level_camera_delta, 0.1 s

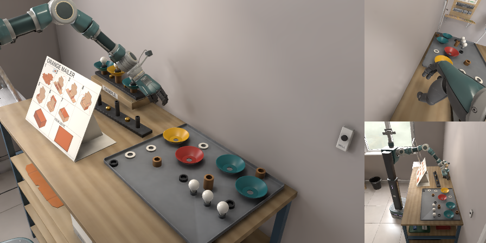R -77 691 1334, 33 90 29, 65 0 -76, 45, tips 15 17 124, 23 77 126, 6 77 125, -10 40 66, -21 39 59. Base. Camera 787, 2 52 86, 100 -3 0

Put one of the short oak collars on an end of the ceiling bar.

R501500499500500500499t500500501r500500500l499500500 B472492500
